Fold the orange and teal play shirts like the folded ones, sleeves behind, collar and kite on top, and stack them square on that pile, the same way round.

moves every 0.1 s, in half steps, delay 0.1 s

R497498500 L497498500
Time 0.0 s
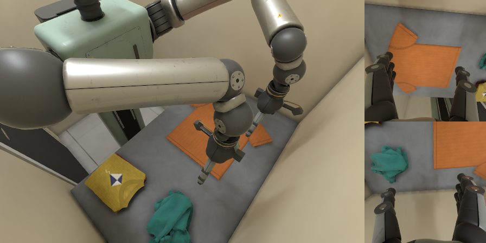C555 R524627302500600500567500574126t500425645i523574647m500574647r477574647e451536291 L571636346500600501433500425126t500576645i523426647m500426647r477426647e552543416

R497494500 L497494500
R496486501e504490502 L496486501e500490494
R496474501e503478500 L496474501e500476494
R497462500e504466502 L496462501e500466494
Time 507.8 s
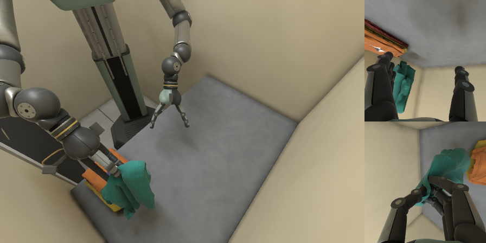C555 R453612289555574461440567543000t500495644i523515644m500512651r477501644e360581368 L484653356494574434599513505126t500576645i523426647m500426647r477426647e499607481

hold
hold
hold
hold
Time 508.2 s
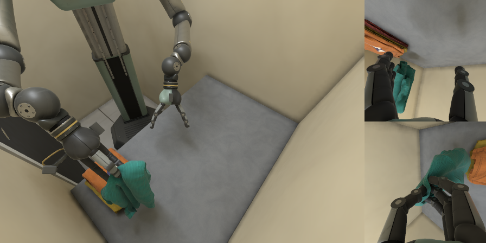C555 R453612289555574461440567543000t500495644i523515644m500512651r477501644e360581368 L484653356494574434599513505126t500576645i523426647m500426647r477426647e499607481

hold
hold
hold
R497498503496500500500
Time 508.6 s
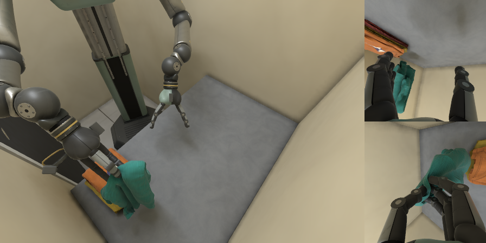C555 R453612289555574461440567543000t500495644i523515644m500512651r477501644e360581368 L484653356494574434599513505126t500576645i523426647m500426647r477426647e499607481

R497498503491500501500
R496500505487500501500
R493500506485502500500
R493502506485502500500
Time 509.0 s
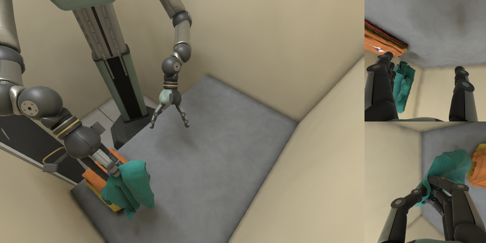C555 R453612289554572457439569539000t500495644i523515644m500512651r477501644e357583369 L484653356494574434599513505126t500576645i523426647m500426647r477426647e499607481

R493500506483502499500
R493500506483500499500
R495500507483500499500
R495500507482502501500
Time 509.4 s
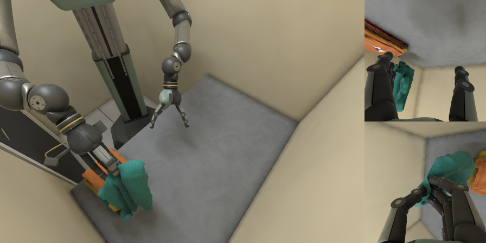C555 R452613290554566448440573532000t500495644i523515644m500512651r477501644e352587372 L484653356494574434599513505126t500576645i523426647m500426647r477426647e499607481

R495500507485502500500
R496500505487500499500e488510508
R496500505489500500500
hold
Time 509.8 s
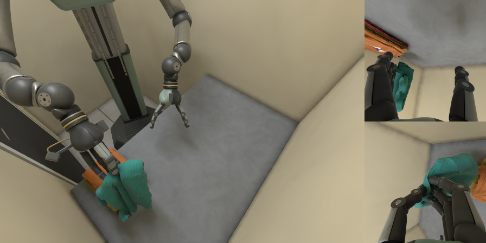C555 R451613290553560440440576524000t500495644i523515644m500512651r477501644e347589374 L484653356494574434599513505126t500576645i523426647m500426647r477426647e499607481

R497498503496500500500
hold
R499498502500500500500
hold
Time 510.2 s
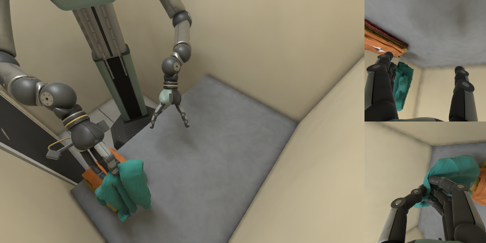C555 R451613291553558438439577521000t500495644i523515644m500512651r477501644e345590374 L484653356494574434599513505126t500576645i523426647m500426647r477426647e499607481

hold
R498498504
hold
hold
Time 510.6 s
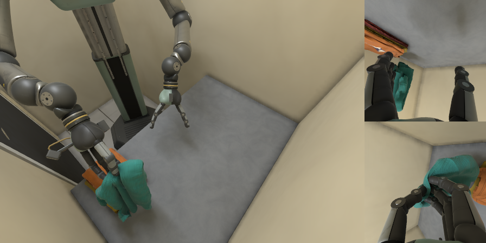C555 R451613291553559438439577521000t500495644i523515644m500512651r477501644e346590374 L484653356494574434599513505126t500576645i523426647m500426647r477426647e499607481

hold
hold
hold
hold
hold
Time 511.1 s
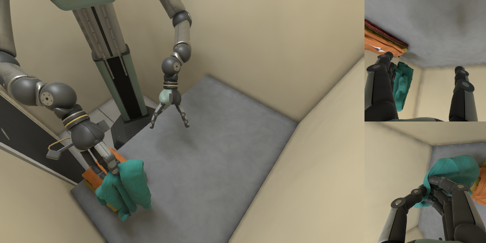C555 R451613291552559438439577521000t500495644i523515644m500512651r477501644e346590374 L484653356494574434599513505126t500576645i523426647m500426647r477426647e499607481

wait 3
R500502504500498500500
R503506508500494500500
R502508512502492501500
R502508512501492503500
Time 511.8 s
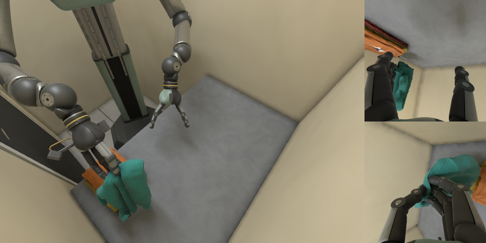C555 R452614291554559440439577520000t500495644i523515644m500512651r477501644e346590374 L484653356494574434599513505126t500576645i523426647m500426647r477426647e499607481

R500508511501492503500
R500510511502490501500
R496510509502490501500
R494512510502490501500
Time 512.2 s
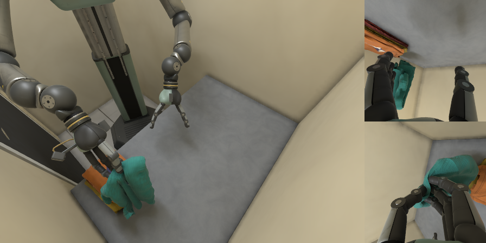C555 R452616293557560444437575517000t500495644i523515644m500512651r477501644e345590374 L484653356494574434599513505126t500576645i523426647m500426647r477426647e499607481

R489512511
R486514512
R481514514501502498500
R478514517
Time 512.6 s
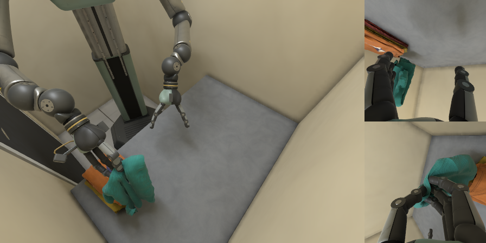C555 R451620295559561447436575515000t500495644i523515644m500512651r477501644e343590375 L484653356494574434599513505126t500576645i523426647m500426647r477426647e499607481

R477514519
R476514516501502498500
R478516517503502499500
R480514516
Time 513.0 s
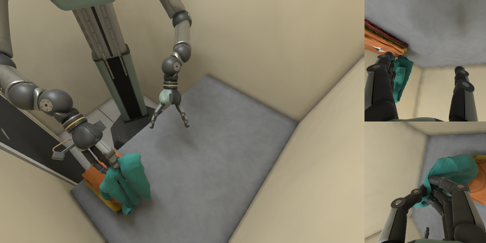C555 R446623298559561447437576517000t500495644i523515644m500512651r477501644e337593378 L484653356494574434599513505126t500576645i523426647m500426647r477426647e499607481

R479514513502502501500
R481514514e490512513
R481514514503500499500
R483514515503500499500
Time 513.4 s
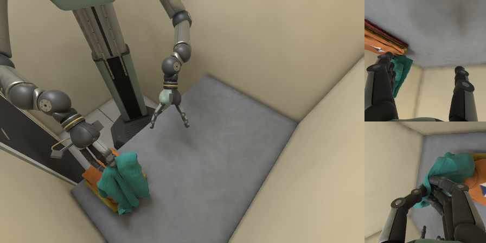C555 R442627301558562447437575519000t500495644i523515644m500512651r477501644e334595380 L484653356494574434599513505126t500576645i523426647m500426647r477426647e499607481

R485510511
R485512511501502498500
R485510509
R489508511
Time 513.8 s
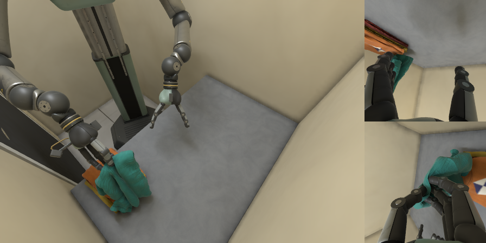C555 R439630303558562447437575520000t500495644i523515644m500512651r477501644e330596382 L484653356494574434599513505126t500576645i523426647m500426647r477426647e499607481

R492504508502500501500
hold
hold
hold
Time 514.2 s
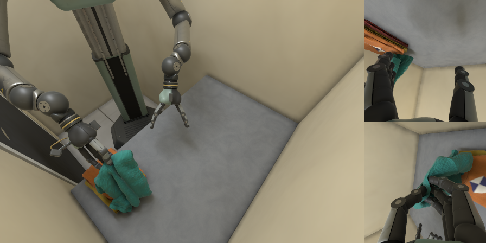C555 R437632305558563448437575521000t500495644i523515644m500512651r477501644e329597383 L484653356494574434599513505126t500576645i523426647m500426647r477426647e499607481

hold
hold
hold
hold
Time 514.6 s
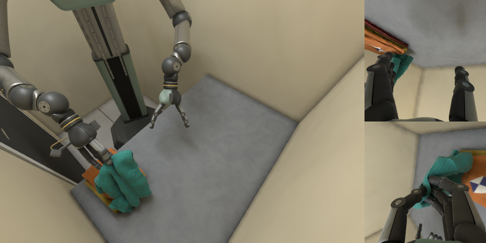C555 R437632304558563448437575521000t500495644i523515644m500512651r477501644e329597383 L484653356494574434599513505126t500576645i523426647m500426647r477426647e499607481

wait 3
R493504506
R485510511501500498500
R479516513
R479518515503502499500
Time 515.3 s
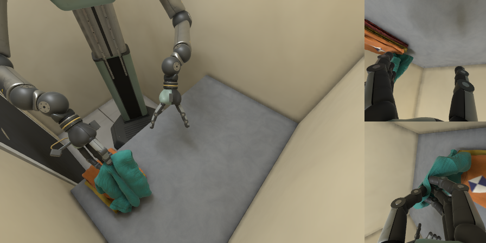C555 R436633305558563448438575521000t500495644i523515644m500512651r477501644e327597384 L484653356494574434599513505126t500576645i523426647m500426647r477426647e499607481

R478520517
R478520517503502499500
R478522517503502497500
R476524516
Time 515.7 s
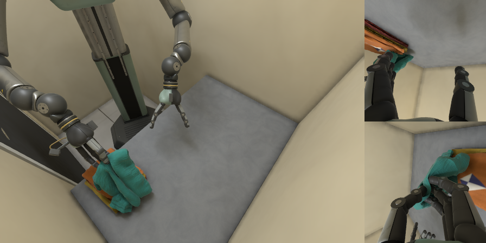C555 R431637308558563448439575524000t500495644i523515644m500512651r477501644e323598387 L484653356494574434599513505126t500576645i523426647m500426647r477426647e499607481

R473526517503500499500
R475526518504500500500
R475526518504502500500
R476526516503502499500
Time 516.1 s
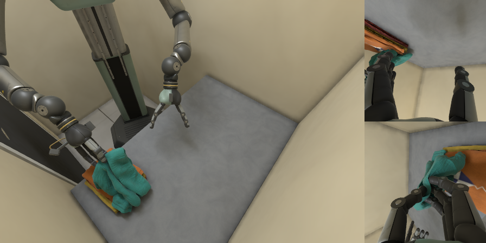C555 R426643312558564450440575526000t500495644i523515644m500512651r477501644e318599390 L484653356494574434599513505126t500576645i523426647m500426647r477426647e499607481

R478526517503500499500e488508519
R479524515503500499500
R481522514503502499500
R482522512503502499500
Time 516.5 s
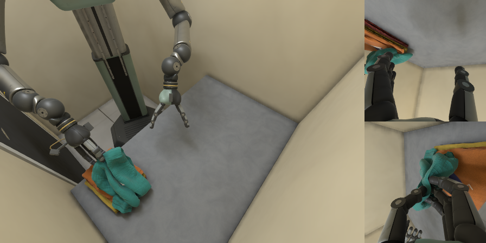C555 R421649315558565451440575528000t500495644i523515644m500512651r477501644e315600394 L484653356494574434599513505126t500576645i523426647m500426647r477426647e499607481

R485520511503502499500
R485516509
R491508507501500498500
hold
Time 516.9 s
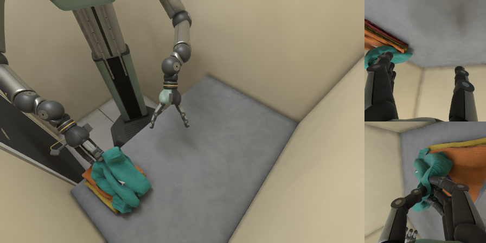C555 R418654317558565451441575530000t500495644i523515644m500512651r477501644e313600397 L484653356494574434599513505126t500576645i523426647m500426647r477426647e499607481

hold
hold
R507490499
R513480495497500501500
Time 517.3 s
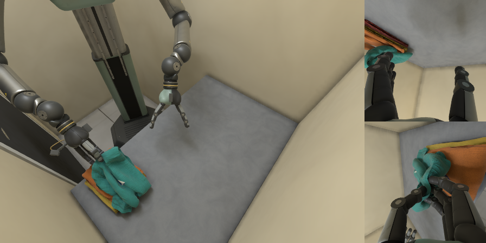C555 R417654317559565452442575530000t500495644i523515644m500512651r477501644e312600397 L484653356494574434599513505126t500576645i523426647m500426647r477426647e499607481

R516474492
R516472492497498501500
R515470489
R517470490497498501500
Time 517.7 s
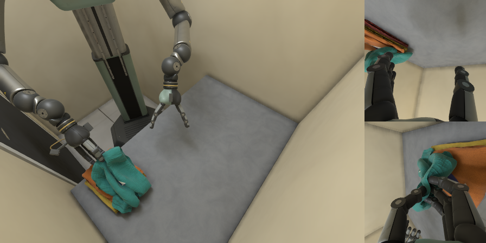C555 R421650315558565451441575529000t500495644i523515644m500512651r477501644e314600395 L484653356494574434599513505126t500576645i523426647m500426647r477426647e499607481

R520466489 L499498502
R522466490497500503500
R522462488497500503500
R522464488497498501500
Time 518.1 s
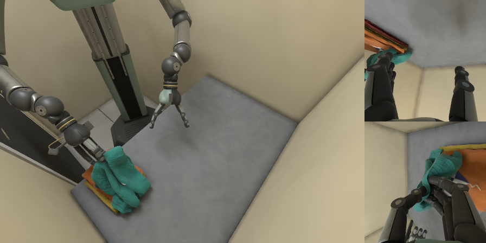C555 R425643312558564450440575527000t500495644i523515644m500512651r477501644e318599391 L484653356494574434599513505126t500576645i523426647m500426647r477426647e499607481

R523462486496498500500
R524462484497500503500e531498483
R526462485497500503500
R526462485
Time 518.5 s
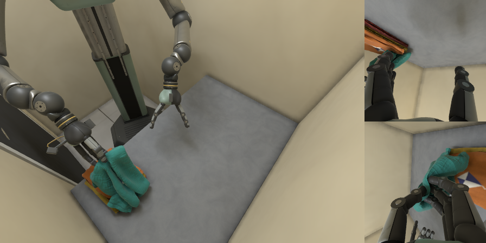C555 R430635309557564449439575525000t500495644i523515644m500512651r477501644e323598387 L484653355494574434599513505126t500576645i523426647m500426647r477426647e499607481

R525460487497500501500
R520460489497500503500
R518460494497500503500
R512458496497502501500
